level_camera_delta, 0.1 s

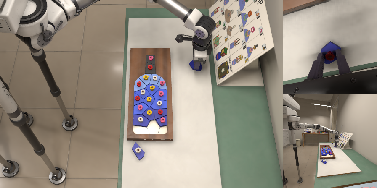R 222 1212 856, 0 100 0, 5 0 100, 28. Base. Camera 1246, 0 86 50, 100 0 0

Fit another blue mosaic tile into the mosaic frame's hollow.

R500500500500501500472 B500500500
